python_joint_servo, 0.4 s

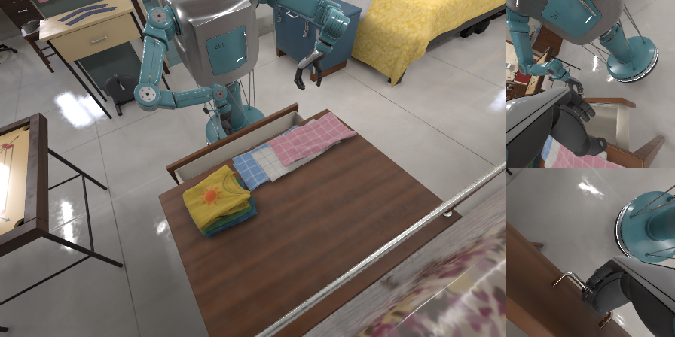R joints 70 43 -100 122 27 -76 -89, 457 -174 626, 84 1 -54, -54 0 -84, 0, tips 16 43 121, 21 53 123, 4 53 123. L joints 86 34 -58 83 96 -94 -89, 573 163 831, 29 0 -96, 64 75 20, 45, tips 15 -17 124, 21 -76 125, 4 -76 125. Torso joints 153. Base. Camera 1204 -400 1430, -55 21 -81, 51 85 -12
right.servo_j([1.223, 0.747, -1.750, 2.124, 0.471, -1.326, -1.547])
right.gripper.move(0.000)
right.move_thumb(0.016, 0.043, 0.121)
right.move_index(0.021, 0.053, 0.123)
right.move_middle(0.004, 0.053, 0.123)
left.servo_j([1.499, 0.594, -1.021, 1.454, 1.674, -1.646, -1.561])
left.gripper.move(0.045)
left.move_thumb(0.015, -0.017, 0.124)
left.move_index(0.021, -0.076, 0.125)
left.move_middle(0.004, -0.076, 0.125)
torso.move(0.153)
base.move(0.000, 0.000, 0.000)

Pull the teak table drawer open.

right.servo_j([1.194, 0.767, -1.771, 2.192, 0.430, -1.366, -1.508])
right.move_thumb(0.019, 0.069, 0.107)
right.move_index(0.020, 0.037, 0.115)
right.move_middle(0.005, 0.047, 0.120)
left.servo_j([1.498, 0.596, -1.020, 1.461, 1.675, -1.645, -1.557])
